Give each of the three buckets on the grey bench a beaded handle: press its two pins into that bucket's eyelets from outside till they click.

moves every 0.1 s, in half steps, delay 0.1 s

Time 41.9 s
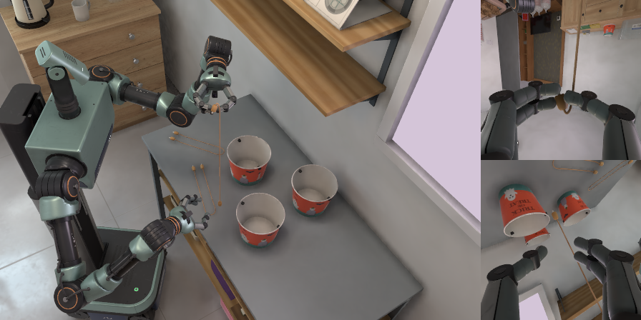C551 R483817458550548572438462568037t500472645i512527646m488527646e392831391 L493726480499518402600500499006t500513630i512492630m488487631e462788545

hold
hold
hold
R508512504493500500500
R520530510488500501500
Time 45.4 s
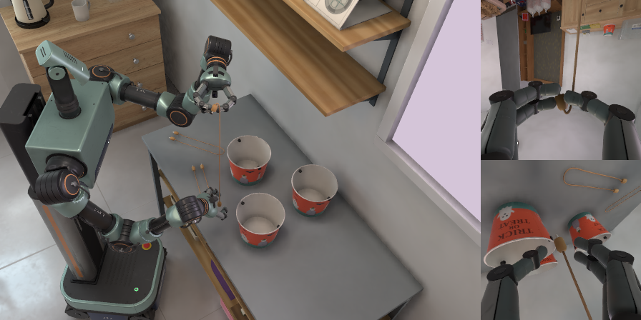C551 R498839479539571559443468576037t500472645i512527646m488527646e416851451 L493726480499517402600500499006t500513630i512492630m488487631e462788545

Rt500505500
Rt500505500i500495500m500495500
Rt500505500i500495500m500495500
Rt500505500
Rt500505500i500495500m500495500
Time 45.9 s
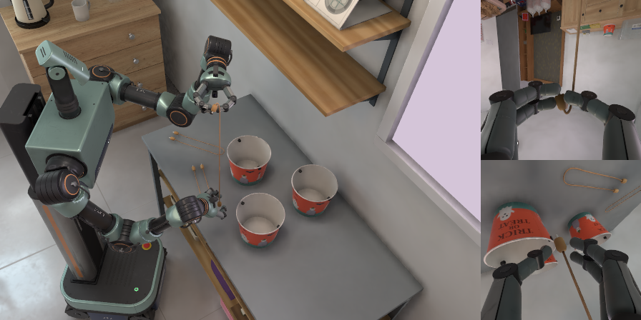C551 R498839479539571559443468576023t500479645i512520646m488520646e416851451 L493726480499518402600500499006t500513630i512492630m488487631e462788545

Rt500505500i500495500m500495500
Rt500505500i500495500m500495500
Rt500505500i500495500m500495500
Rt500501500i500499500m500499500
Rt500503498i500497499m500498499
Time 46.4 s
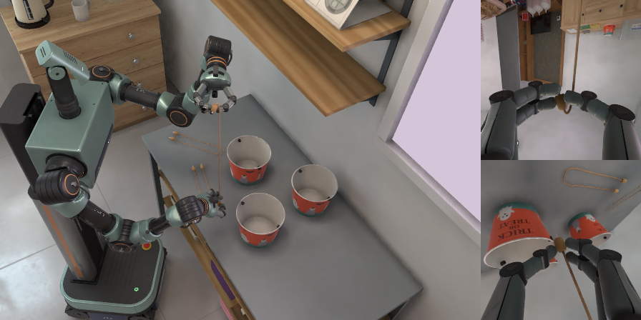C551 R498839479539571559443468576010t500486646i512514647m488513647e416851451 L493726480499518402600500499006t500513630i512492630m488487631e462788545

Rt500506497i500495497m500497498
Rt500508496i500493497m500495498
Rt500507497
Rt500506498
hold
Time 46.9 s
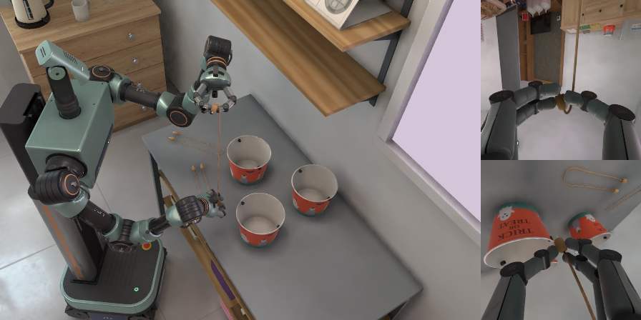C551 R498839479539571559443468576005t500488644i512514646m488509645e416851451 L493726480499518402600500499006t500513630i512492630m488487631e462788545

Ri500492498
Rm500499500
hold
hold
hold
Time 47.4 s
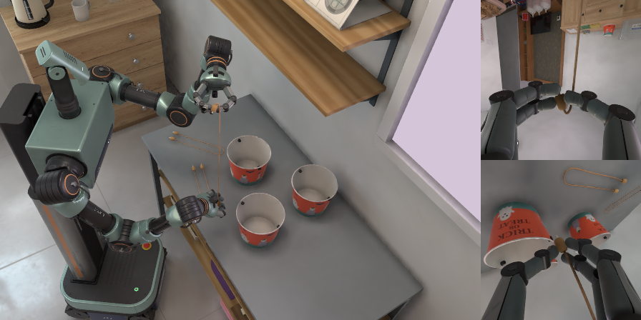C551 R498839479539571559443468576005t500489645i512514647m488507644e416851451 L493726480499518402600500499006t500513630i512492630m488487631e462788545

hold
Rt500506498i500491497m500499500
hold
hold
hold
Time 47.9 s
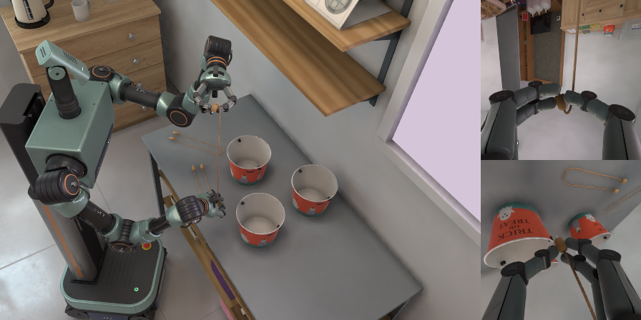C551 R498839479539571559443468576004t500489645i512514647m488506644e416851451 L493726480499518402600500499006t500513630i512492630m488487631e462788545

hold
hold
hold
Rt500515493i500484493m500494497
Rt500525486i500475488m500485492
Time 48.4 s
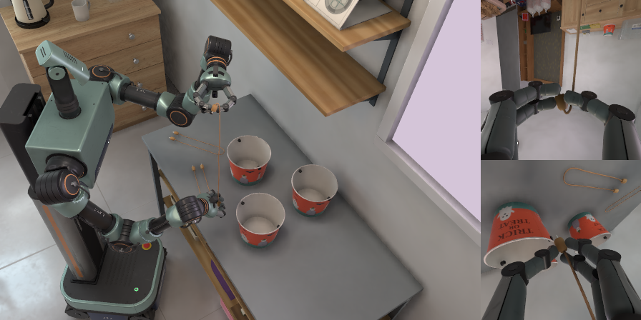C551 R498839479539571559443468576004t500489645i512514647m488506644e416851451 L493726480499518402600500499006t500513630i512492630m488487631e462788545

Rt500531480i500472486m500481490
Ri500471485
Ri500470485m500489494
Rt500528481
hold
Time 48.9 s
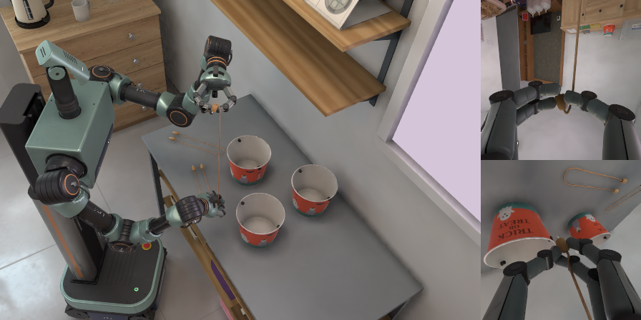C551 R498839479539571559443468576000t500493643i512515647m488497640e416851451 L493726480499518402600500499006t500513630i512492630m488487631e462788545

hold
hold
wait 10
Rt500525484i500471486m500492495
Rt500509494i500485493m500505501
Rt500488501i500503498m500522505
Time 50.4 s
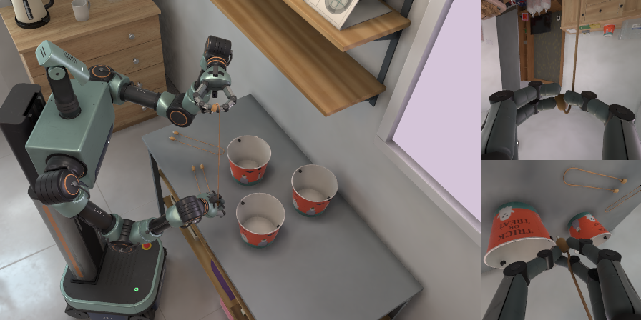C551 R498839479539571559443468576000t500493643i512515648m488497640e416851451 L493726480499518402600500499006t500513630i512492630m488487631e462788545

Rt500479502i500511499m500528506
Rt500478502i500513499m500525505
Rt500485502m500514502
Rt500495501i500504500
hold
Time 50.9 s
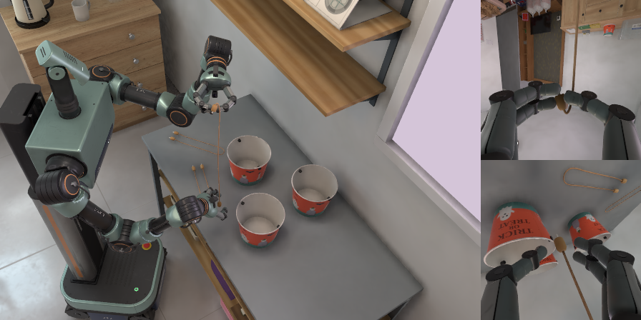C551 R498839479539571559443468576039t500471645i512527646m488526646e416851451 L493726480499518402600500499006t500513630i512492630m488487631e462788545

R496496498t500502500
R491492492
R488490487t500501500
R489492486
R490492487
